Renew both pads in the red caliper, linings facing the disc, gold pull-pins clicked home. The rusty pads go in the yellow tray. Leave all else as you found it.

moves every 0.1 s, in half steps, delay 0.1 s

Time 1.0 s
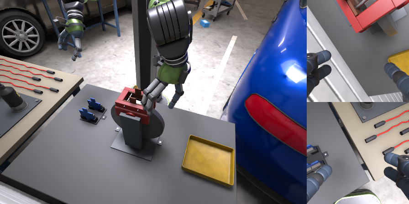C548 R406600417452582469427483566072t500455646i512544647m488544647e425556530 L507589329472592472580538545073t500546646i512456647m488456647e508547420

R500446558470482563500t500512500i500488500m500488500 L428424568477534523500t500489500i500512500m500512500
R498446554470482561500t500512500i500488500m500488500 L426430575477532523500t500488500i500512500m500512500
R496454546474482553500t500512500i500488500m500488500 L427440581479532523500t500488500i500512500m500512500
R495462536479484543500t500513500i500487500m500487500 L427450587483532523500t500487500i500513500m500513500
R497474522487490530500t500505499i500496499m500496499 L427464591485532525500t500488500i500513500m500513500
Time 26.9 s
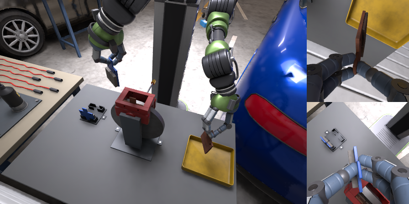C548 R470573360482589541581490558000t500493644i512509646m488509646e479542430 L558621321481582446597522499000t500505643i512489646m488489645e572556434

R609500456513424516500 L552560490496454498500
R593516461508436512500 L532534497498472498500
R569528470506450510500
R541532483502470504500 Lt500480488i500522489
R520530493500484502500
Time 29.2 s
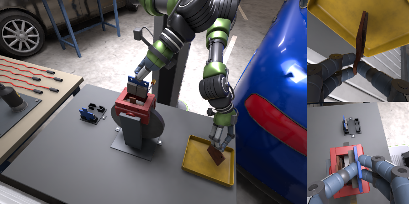C548 R492579350451582531539489591000t500493645i512509646m488509646e492538428 L569637318499581441593522529000t500505643i512490645m488490645e570554424

R500512502498500496500 L502534502
R496512504496500492500 L502528502
R490512508496500488500 L502522504498500504500
R488510510496500486500 L504516506496500508500t500480489m500522489
R486508510496500486500 L510510508495500516500
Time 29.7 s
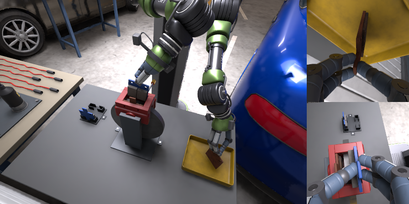C548 R492583350454584530538488592000t500493645i512509646m488509646e491539429 L570645318499581441593522529000t500505643i512490645m488490645e569553420

R488508512496500488500 L518508511491500522500
R492508514496500492500 L524506513489500530500
R499510516498500494500 L529506515485500537500
R500520514 L529506515483500539500
R500528508 L529508515483500541500
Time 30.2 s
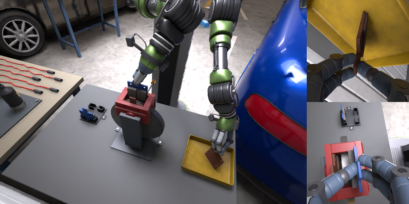C548 R490585352460588528537488592000t500493645i512509646m488509646e488542433 L573647319486576437588539527000t500506644i512490645m488490645e573554425

R498538506 L527512515483500541500
R498542502 L526512513483500541500
R498544502 L527514515485500539500
R498540502 L524514513485500537500
R498530502 L520512511487498530500
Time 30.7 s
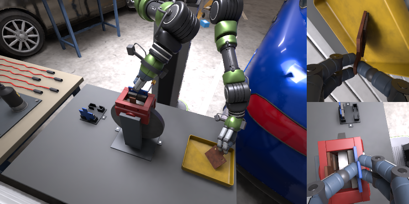C548 R490593352461588528537488592000t500493645i512509646m488509646e487543434 L578650321465561429573565521000t500506644i512490645m488490645e577555429

R498520502 L516508509489498522500
hold
L504500504496500506500
hold
L498498502500500502500
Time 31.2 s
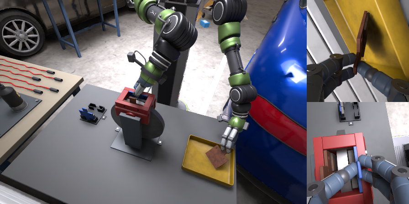C548 R490597352461588528537488592000t500493645i512509646m488509646e487543434 L581651323457550425562577516000t500506644i512490645m488490645e579555427

hold
hold
R500500504t500513494i500487494m500488495 L500500502t500490495i500511495m500512495
R500502504t500501500i500499500m500499500 L502500502t500501500i500501500m500501500
Rt500499500i500501500m500501500 L504500504t500501500i500499500m500499500
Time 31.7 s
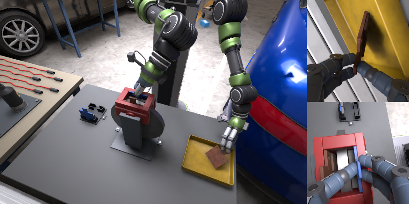C548 R490597352461588528537488592000t500493645i512509646m488509646e487543434 L581652322457550425561577517000t500506644i512490645m488490646e579555427

Rt500498500i500503500m500503500 L508500506t500502500i500497500m500497500
R498502502t500497499i500503499m500503499 L512498508t500503500i500496500m500496500
R498498502t500492500i500507500m500507500 L516496509t500507500i500495500m500495500
R498490502t500491500i500506500m500507500 L520490511t500509500m500497500
R498478504t500494500i500504500 L520482511t500508501i500498501
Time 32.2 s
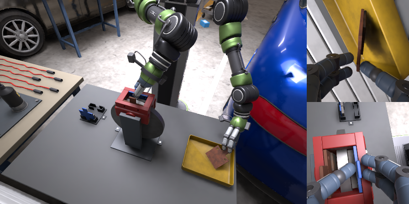C548 R490598352461588528537488592011t500486645i512515646m488514646e488543434 L583652323457550425561577517011t500513645i512485646m488485646e580555427

R496462504i500501500m500501500 L512464510500504498500t500506501
R488448506500502502500 L498448508500510494500t500504501m500500501
R470440511502502502500 L476434507500524490500t500501501
R447444516504504504500 L454426508499538484500t500498500
R419470523504504504500 L432424508497554478500t500497500
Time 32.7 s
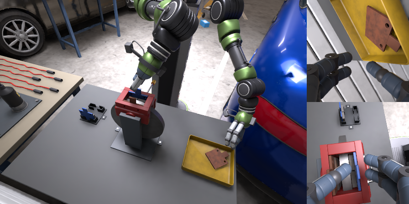C548 R488589353461587528538488592018t500482645i512517646m488517646e487543434 L584643325453552428565575512020t500521646i512483647m488484647e578556433

R397500523504504504500 L416424509495564474500
R387538526504504504500 L406426511493570474500
R385566526504502506500 L402424511491572474500
R389586526 L400422513487572476500
R395596524500500504500 L398420513485572478500
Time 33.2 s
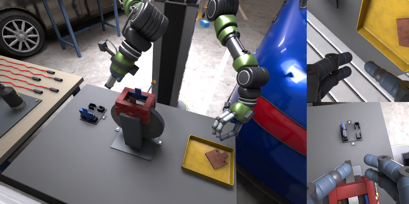C548 R467593357459585532541486590018t500482645i512517646m488517646e479547439 L566628327436560452575562477017t500518646i512483647m488484647e576556439

R399602523 L396418515483574481500
R403606523496500502500 L394418516481574483500
R405610527496498502500 L395418518479574485500
R407610527 L393420518479574485500
R409610529496496502500 L393422518478574487500
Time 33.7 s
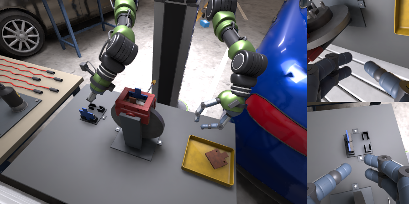C548 R446615361458585532541487590018t500482645i512517646m488517646e473550444 L544612330427566481559546434017t500518646i512483647m488484647e575556439

R411610529496496500500 L391426518478574487500
R421604529496494500500 L391430520478574489500
R429596528496494498500 L389434520478574489500
R447582522 L387442520478572489500
R463566517 L383450518478572489500
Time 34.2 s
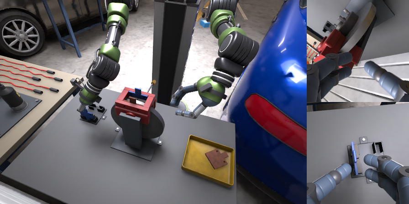C548 R429637367457585529539488592018t500482645i512517646m488517646e467550445 L521598334431572508519529406017t500518646i512483647m488484647e573556433

R478548511 L381460518478572489500
R488532506 L379472518478570489500
R494518504 L387486518478562491500
L399502519482552493500
L421516517488536494500
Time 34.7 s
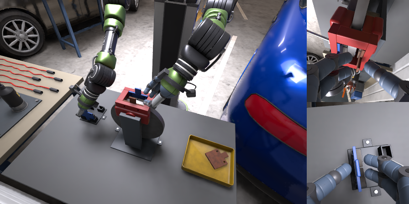C548 R425646368457586528538489592018t500482645i512517646m488517646e465548441 L497592338447580526474514405017t500518646i512484647m488484647e566553421

L443524516492522496500
L462526511
L478524509
L488514506
L496506504
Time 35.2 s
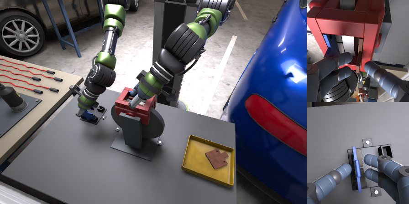C548 R425646368457586528538489592018t500482645i512517646m488517646e465548440 L487597340453583529461510408017t500518646i512484647m488484647e561551417

hold
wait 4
R502498500
hold
hold
hold
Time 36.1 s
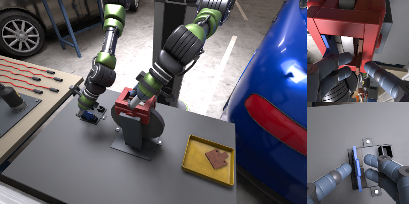C548 R425646368457586528538489592018t500482645i512517646m488517646e465548440 L487597341452583529462510408017t500518646i512484647m488484647e560551417

Rt500503500i500496500m500497500 Lt500495500i500505500m500505500
Ri500495500m500496500 Lt500494500i500506500m500506500
Rt500503500i500495500 Lt500494500i500506500m500506500
Rt500504500i500495500m500496500 Lt500494500i500506500m500506500
Ri500495500m500496500 Lt500494500i500506500m500506500
Rt500504500i500495500m500496500 Lt500499500i500506500m500506500
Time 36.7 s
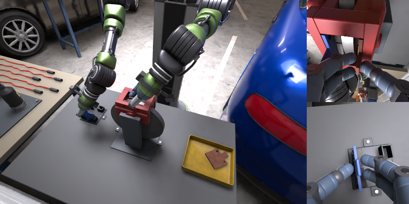C548 R425646368457586528538489592009t500486645i512512647m488513646e465548440 L487597341452583529462510408004t500511646i512490647m488490647e560551417

Rt500504501i500495500m500496501 Lt500489495i500508496m500508496
Ri500495500m500496501 Lt500479488i500515491m500516491
Rt500499500i500500499m500495500 Lt500471481i500521487m500522486
Rt500506497i500495497m500495497 Lm500521488
R500500504t500517491i500487493m500488493 Lt500473483i500521489m500522488
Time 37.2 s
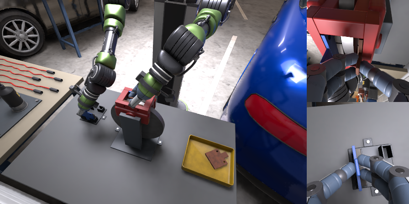C548 R425646368457586528538489592002t500489646i512508647m488508648e465548440 L487597341452583529462510408000t500509645i512493646m488493647e560551417

Rt500526485i500480490m500482490 Lt500474484
Rt500527483i500478488m500480489
Rt500526484 L502488504
R500494502t500525485 L502476504
R500484502m500479489 L502454502
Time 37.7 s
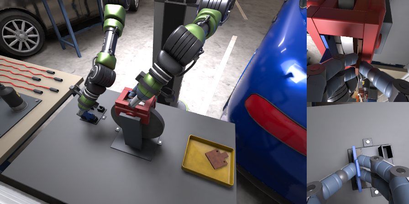C548 R425646368457586528538489592000t500492644i512507646m488507646e465548440 L487597341452583529462510408000t500508645i512493646m488493646e560551417

R500470502i500478488 L502430502
R502448502 L502408502
R504432502 L504390500
R510416492498500502500 L508388494500496500500
R517408481 L515398483500490500500
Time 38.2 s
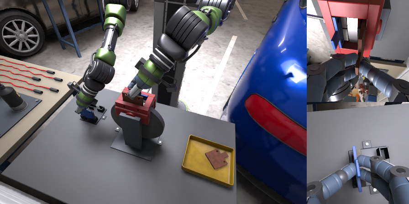C548 R425640368457586528538489592000t500492644i512507646m488507646e466550445 L487585341452583529462510408000t500508645i512492646m488493646e560551417

R531400461500502504500 L531426465500474500500
R542398447500502504500 L548462446500460500500i500522488m500523488
R552392432500504506500 L564496426500444502500
R558392428498504506500 L577524417500432502500
R562388428498504506500 L585550423500426502500
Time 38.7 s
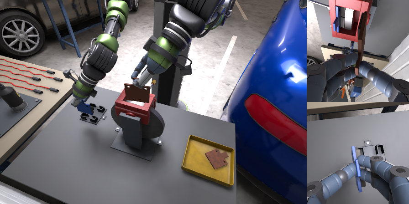C548 R431620360455585528539491592000t500492644i512507646m488507646e468550445 L493571332447583519481510402000t500508644i512492646m488493646e561550414

R566388432498504506500 L590570437502424502500
R566386438498504504500 L593588455504424502500
R570386442496504504500 L591600467506426502500
R574388445496502504500 L591610479506428502500
R580390449498502504500 L588616487508430502500
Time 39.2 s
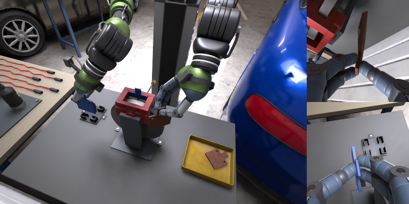C548 R444597345453584528542494591000t500492644i512507646m488507646e473544433 L511585318443582491533513406000t500508644i512492646m488493647e566553420

R589396459 L588620495506432502500
R599404469502500504500 L586620501506434504500
R612418484 L586620507504434504500
R620432498506498504500 L584616511504436504500
R624454512508496504500 L584614513504438504500
